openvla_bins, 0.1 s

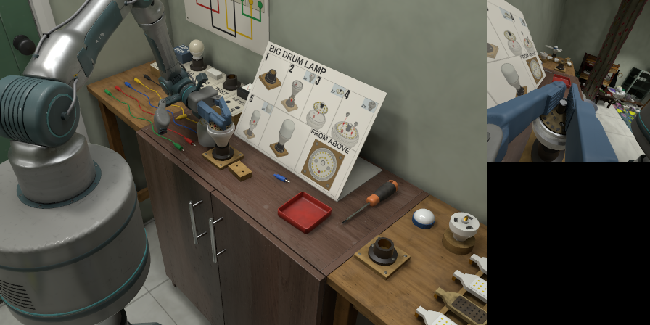R -54 -109 1323, 62 54 -56, -78 40 -48, 7. Base. Camera 863, -4 -79 -62

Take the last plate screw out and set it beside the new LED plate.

128 128 128 128 128 128 19 128 128 128
